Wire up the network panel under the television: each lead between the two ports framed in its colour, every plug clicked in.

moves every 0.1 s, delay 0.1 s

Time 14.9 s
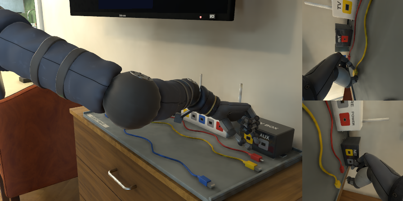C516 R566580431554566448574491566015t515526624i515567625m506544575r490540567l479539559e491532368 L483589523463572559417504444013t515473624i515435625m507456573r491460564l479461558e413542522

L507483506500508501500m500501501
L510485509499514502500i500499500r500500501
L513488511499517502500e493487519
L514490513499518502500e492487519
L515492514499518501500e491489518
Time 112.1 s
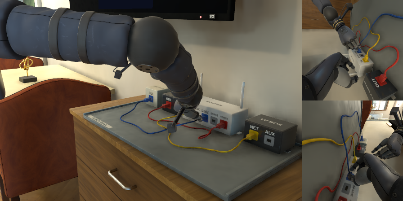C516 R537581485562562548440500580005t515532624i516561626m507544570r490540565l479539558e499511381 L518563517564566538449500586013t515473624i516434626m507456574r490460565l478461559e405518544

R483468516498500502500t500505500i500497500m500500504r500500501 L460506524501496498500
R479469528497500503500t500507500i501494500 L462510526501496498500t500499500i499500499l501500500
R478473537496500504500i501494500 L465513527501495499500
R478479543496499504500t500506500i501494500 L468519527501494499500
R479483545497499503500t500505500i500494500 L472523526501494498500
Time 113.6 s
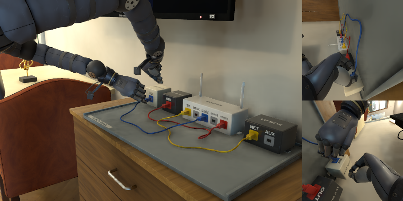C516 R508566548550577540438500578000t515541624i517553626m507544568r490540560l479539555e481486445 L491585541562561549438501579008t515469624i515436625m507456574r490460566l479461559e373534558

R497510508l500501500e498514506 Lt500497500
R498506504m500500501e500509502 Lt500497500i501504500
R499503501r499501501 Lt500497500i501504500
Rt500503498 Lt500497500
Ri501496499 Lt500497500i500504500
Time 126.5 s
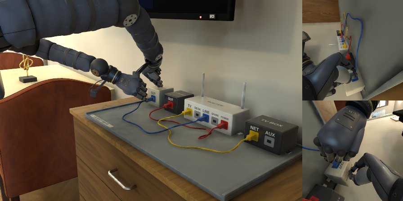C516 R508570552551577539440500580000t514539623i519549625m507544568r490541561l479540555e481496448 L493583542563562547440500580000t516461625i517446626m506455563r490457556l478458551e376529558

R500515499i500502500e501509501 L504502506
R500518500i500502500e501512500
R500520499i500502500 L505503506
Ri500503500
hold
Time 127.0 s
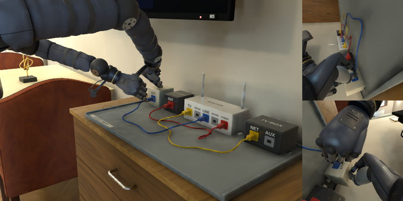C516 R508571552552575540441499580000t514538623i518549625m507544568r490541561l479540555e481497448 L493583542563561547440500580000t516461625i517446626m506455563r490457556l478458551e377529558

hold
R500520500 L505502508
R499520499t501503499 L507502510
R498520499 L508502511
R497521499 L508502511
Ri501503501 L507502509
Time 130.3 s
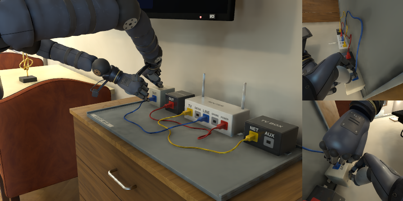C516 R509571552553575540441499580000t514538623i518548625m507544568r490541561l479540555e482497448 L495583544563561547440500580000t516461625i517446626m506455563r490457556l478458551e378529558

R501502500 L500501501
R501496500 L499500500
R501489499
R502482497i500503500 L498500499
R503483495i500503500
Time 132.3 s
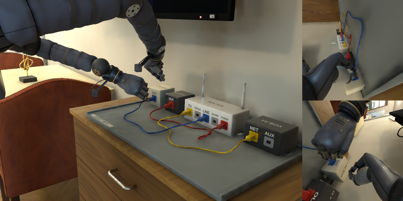C516 R510563550551577538440500580000t514539623i519549625m507544568r490541561l479540555e482489446 L495583543563561547440500580000t515461625i517446626m506455563r490457556l478458551e377529558

R508494478t500479501i498527503m500500505r500500503l500499503 L500499500t500512499i499487499m500501509r500502508l501503505
R510491469t500478500i497529501m499500505r500501503 Lt499519500i498479499m500499507r500501506l501503507
R510491461t500486500i497520499r500500502l501499502 L497496498t500521500i498477499m500499504r500500502
R510491455t501495500i499506497l500500502 L495492496t500512501i499488500m500500502r500500502l500500504
R508492452i499501498r500499501l500500501 L491487493t500504500i500497500r500500502l500500502
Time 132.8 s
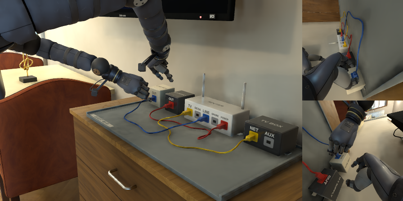C516 R514560534551577539440500580030t514516624i516578627m506544574r490542564l479539559e488483433 L494582543563561547440500580026t515481624i515425625m506455571r490459563l479461558e377529558

R506493451t501501500i500499499r500499501 L485481490i500501501m500501503
R504494451 L477476488t500499500m500501502r500501501
R502495451t500501500i500499500r500499501 L470473486i500501500r500501501
R500496450 L466472485
R498496450t500501501 L465473484
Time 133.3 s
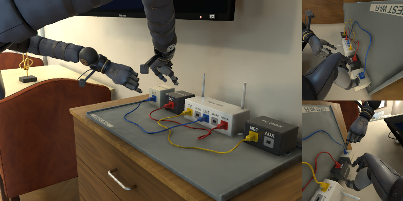C516 R516556508551577539440500580028t515517624i516577626m506544574r490540566l478539559e494475408 L482570538563561547440500580026t515482624i515425625m506457574r490460565l479461560e367527562

R497497455i500499500 L469478486
R498498463t500501500 L476485490
R498499469t500501500i500499500 L482489493
R498499471e498503467 L485491495
R497499469e498509462 L487492495
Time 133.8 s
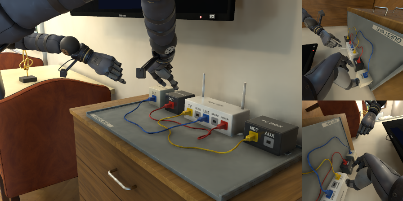C516 R514555486551577539440500580027t515518624i516576626m506544574r490540566l478539559e494472387 L468560532563561547440500580026t515482624i515425625m506457574r490460566l479461560e354524564

R497499467e497512460 L489494495
R497499474e496510469 L493496496
R498500484e497507480 L497498499
R499500493e498504490
R500500498e499501496
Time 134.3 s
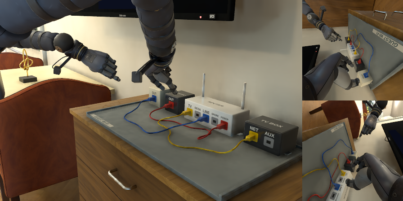C516 R512554473551577539440500580027t515518625i516576626m506544574r490540566l478539559e492477369 L464558530563561547440500580026t515482624i515425625m506457574r490460566l479461560e350522565

Re500500499
hold
R500500499
hold
hold
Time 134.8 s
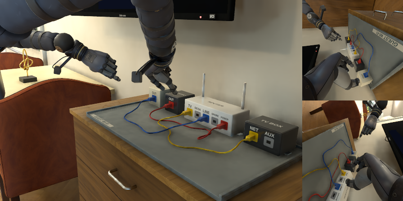C516 R512554473551577538440500580027t515518625i516576626m506544574r490540566l478539559e491477368 L464558530563561547440500580026t515482624i515425625m506457574r490460566l479461560e350522565

hold
hold
hold
hold
hold
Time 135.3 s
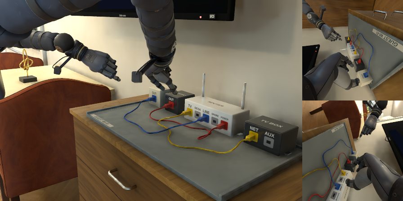C516 R512554473551577538440500580027t515518625i516576626m506544574r490540566l478539559e491477368 L464558530563562547440500580026t515482624i515425625m506457574r490460566l479461560e350522565

hold
hold
hold
hold
hold
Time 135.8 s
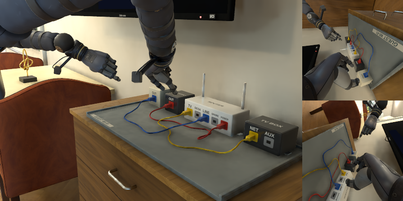C516 R513554473551577538440500580027t515518625i516576626m506544574r490540566l478539559e491477368 L464558530563562547440500580026t515482624i515425625m506457574r490460566l479461560e350522565

done
